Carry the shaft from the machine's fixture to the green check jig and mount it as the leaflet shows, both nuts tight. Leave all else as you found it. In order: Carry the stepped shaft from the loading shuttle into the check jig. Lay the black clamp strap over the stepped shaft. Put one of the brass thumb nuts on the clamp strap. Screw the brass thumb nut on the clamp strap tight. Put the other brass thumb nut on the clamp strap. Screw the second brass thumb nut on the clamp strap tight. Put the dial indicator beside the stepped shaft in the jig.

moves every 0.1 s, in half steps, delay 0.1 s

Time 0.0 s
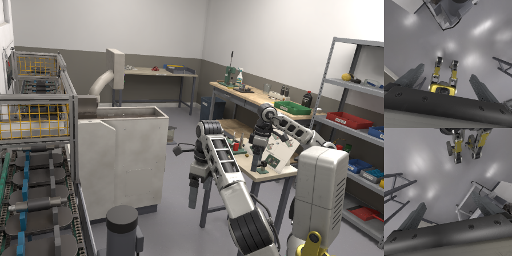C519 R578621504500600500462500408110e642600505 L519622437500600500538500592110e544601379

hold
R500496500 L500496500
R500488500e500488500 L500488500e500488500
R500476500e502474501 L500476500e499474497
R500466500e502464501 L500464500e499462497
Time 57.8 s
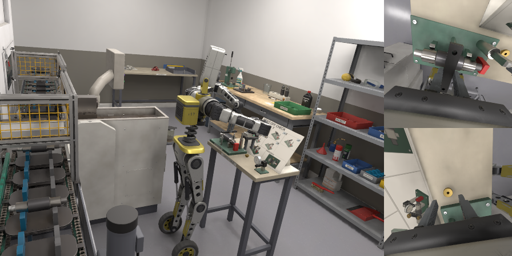C519 R630699737499600499411499455050e627634666 L596684776482598491545500411024e564608835

L500520500
L500520500
L500520500
L500518500
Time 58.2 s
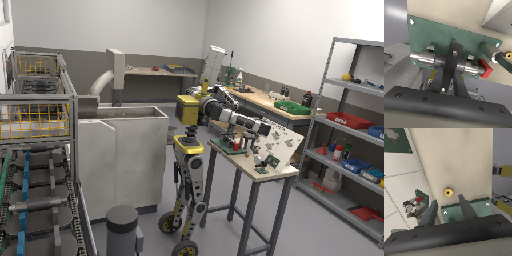C519 R630699737499600499411499455050e627634666 L596689776482598491545500411024e565611835

L500510500
L500502500
hold
hold
L500500500500500500520
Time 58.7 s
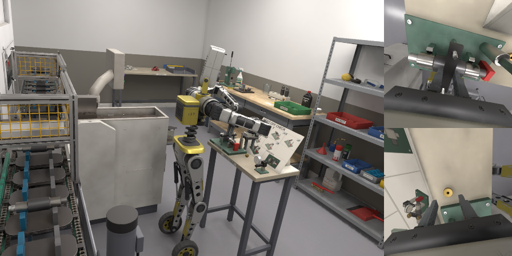C519 R630699737499600499411499455050e627634666 L596690776482598491545500411024e565611835

hold
hold
hold
L500486500
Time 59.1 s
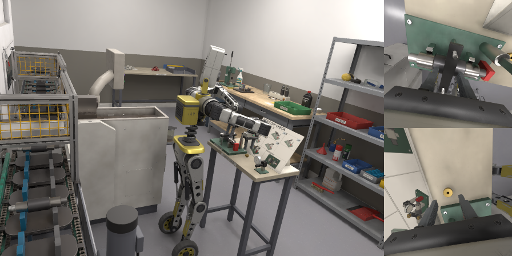C519 R630699737499600499411499455050e627634666 L596690776482598491545500411044e565611835

L500462500
L500440500500500500506
L498426499e485456504
L502412501500494500500
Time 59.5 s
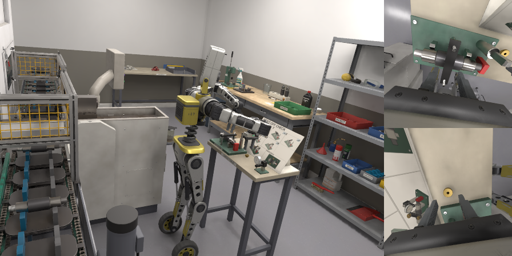C519 R629699737499600499411499455050e627634666 L596678776482598491545500411050e563605836

L508400503500482500500
L519412508500460500500
L533440512501434498500
L540466515504418498500e484472502
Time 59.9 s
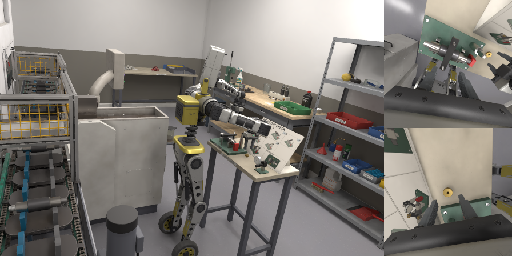C519 R629699737499600499411499455050e627634666 L600660777487598486570500428050e558597837

L542484516504412498500e487472498
L542494516504412498500
L543500519504412498500
L541500521503412499500
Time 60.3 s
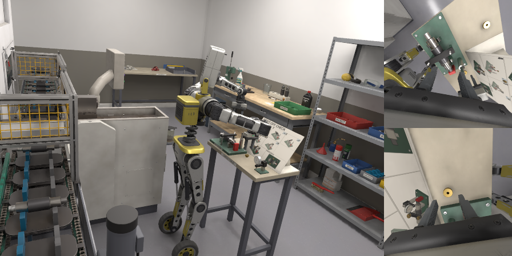C519 R629699737499600499411499455050e627634666 L609658781498599484599500487050e556592836

L541500521504412501500e501478488
L540500520504412501500e505474482
L540500520504412501500
L539500521503412502500
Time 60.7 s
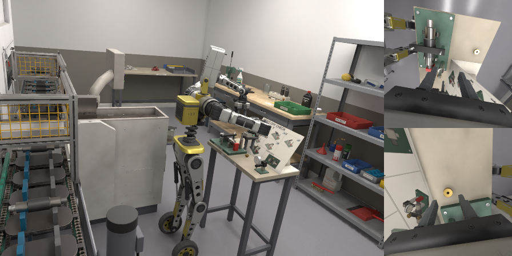C519 R630699736499600499411499455050e627634666 L618658786506599489585500552050e557588833

L539500521503412502500
L537500520503412502500
L537500520502410504500e521482466
L537500520502410504500
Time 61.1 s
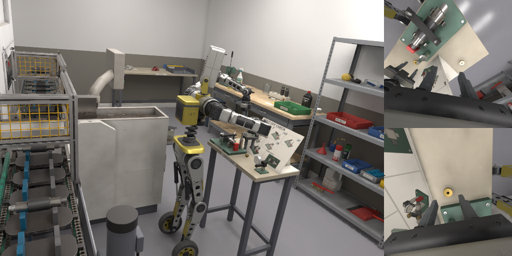C519 R629699737499600499411499455050e627634666 L627658790509600497534500594050e561584827

L537500520502412504500
L537500520499412504500
L537500520499412504500e526512476
L535500519499412504500e527518477
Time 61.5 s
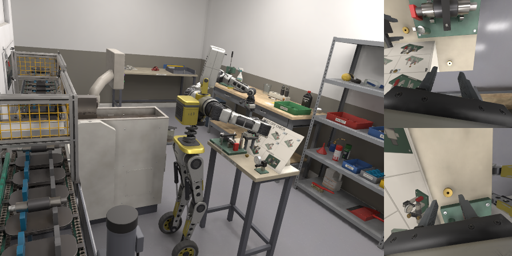C519 R629699737499600499411499455050e627634666 L635658795505600502467500594050e567585820

L536502518498412503500e526522479
L536504518499412502500e527528482
L535508519498412503500
L535520519496414502500e528538480
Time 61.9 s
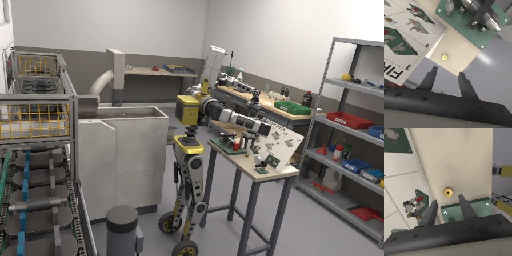C519 R629699737499600499411499455050e627634666 L643659799501600502415500553050e574591815

L535536516497416501500e528548483
L528566512497432501500
L517598507498462499500
L508618503500484500500e516572501
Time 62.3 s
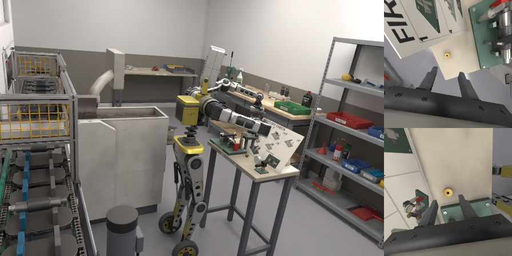C519 R630699737499600499411499455050e627634666 L649673801500600500400500507050e579603812

L503624502
L500612500
L500586500
L500552500
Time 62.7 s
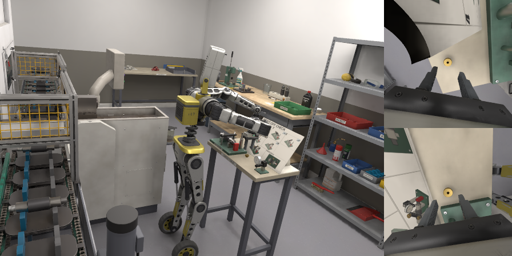C519 R630699737499600499411499455050e627634666 L649697802499600500400499505050e582618811

L500522500499500497500
hold
hold
hold
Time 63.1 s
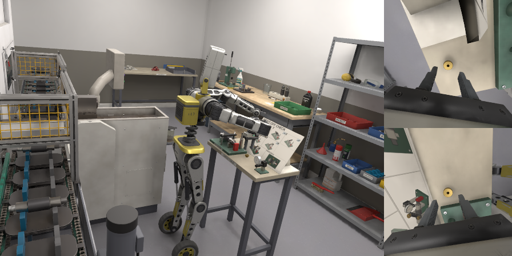C519 R629699737499600499411499455050e627634666 L649700802500600500400500505050e582619811

L500522500
L499546502
L499552502
L500544500
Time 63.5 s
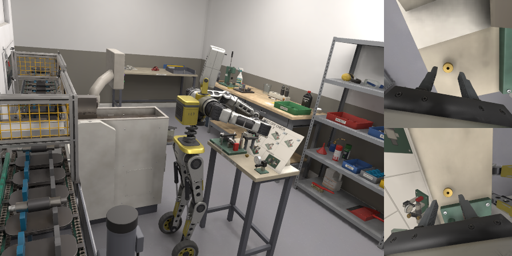C519 R630699737499600499411499455050e627634666 L649707802500600500400500505050e582625810

L500538500
L500534500
L500520500
hold
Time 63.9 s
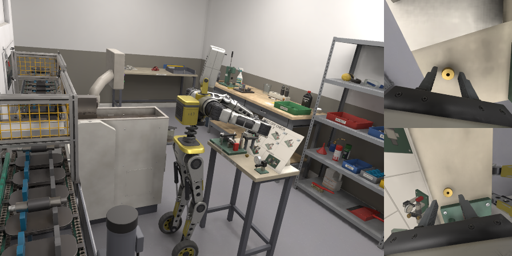C519 R630699737499600499411499455050e627634666 L649714802500600500400500505050e583630807

hold
L500500500500500500460
L500500500502500501460
L500500500500500500464
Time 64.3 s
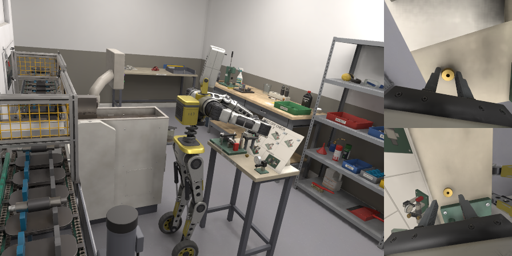C519 R629699737499600499411499455050e627634666 L649714802500600500400500505029e583630807

L500500500500500500500
hold
hold
L497478498
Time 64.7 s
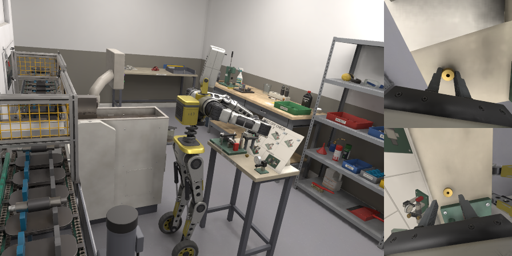C519 R630699737499600499411499455050e627634666 L649714802500600500400500505029e583630807

L487454494500498500500
L469440486500496500500
L448436474500494500500
L433428467500492500500
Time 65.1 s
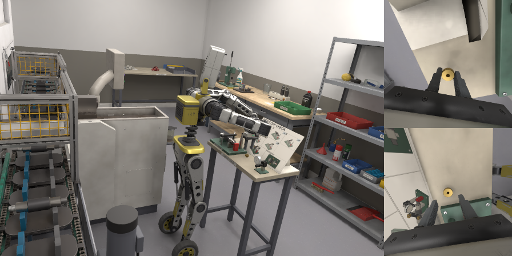C519 R630699737499600499411499455050e627634666 L642702799501600501400501502029e580615816

L422420462499492502500
L419418459499490502500
L419418459499490502500
L419418459499490502500e455432523
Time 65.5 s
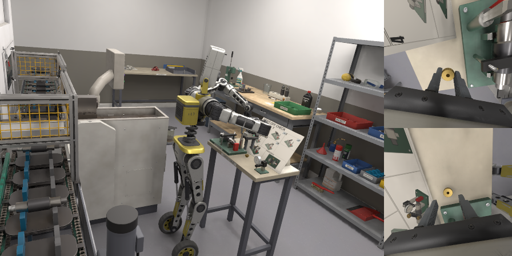C519 R630699737499600499411499455050e627634666 L625685790501600501400501495029e570596824

L422420462499492502500e454438517
L433434467499492502500
L449452472
L468482483501496503500
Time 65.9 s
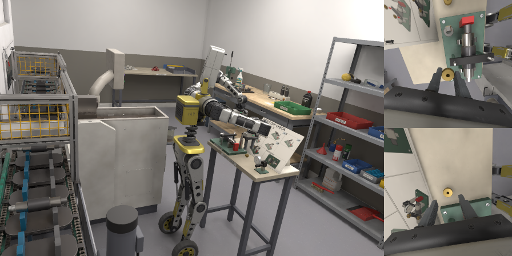C519 R629699736499600499411499455050e627634666 L610670783501600500401501490029e562584826

L484506492
L495512497
hold
hold
